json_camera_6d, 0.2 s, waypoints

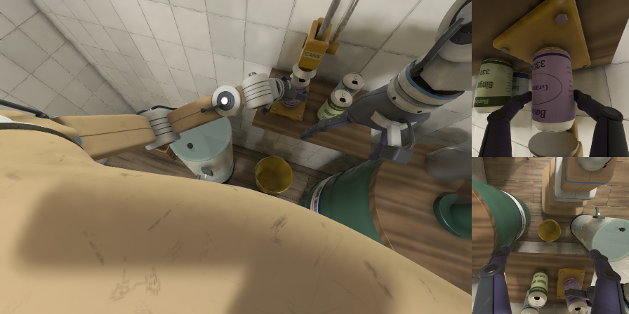R 223 -25 339, 0 36 93, -94 -31 12, 126, tips 0 -74 146, 0 74 147. L 205 -236 530, 66 -35 66, -65 -70 28, 60, tips 0 42 146, 0 -34 147. Camera 748, 0 -36 -93
{"right": {"position": [0.223, -0.025, 0.339], "rotation": [-0.329, 0.881, -0.341, -0.944, -0.306, 0.120], "gripper": 0.126, "thumb": [0.000, -0.074, 0.146], "index": [0.000, 0.074, 0.147]}, "left": {"position": [0.205, -0.236, 0.530], "rotation": [-0.371, 0.617, 0.694, -0.653, -0.705, 0.277], "gripper": 0.060, "thumb": [0.000, 0.042, 0.146], "index": [0.000, -0.034, 0.147]}}

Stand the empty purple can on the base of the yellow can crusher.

{"right": {"position": [0.223, -0.026, 0.339], "rotation": [-0.329, 0.881, -0.340, -0.944, -0.306, 0.120], "gripper": 0.126, "thumb": [0.000, -0.074, 0.146], "index": [0.000, 0.074, 0.147]}, "left": {"position": [0.204, -0.235, 0.532], "rotation": [-0.382, 0.619, 0.687, -0.656, -0.705, 0.270], "gripper": 0.062, "thumb": [0.000, 0.044, 0.146], "index": [0.000, -0.037, 0.147]}}
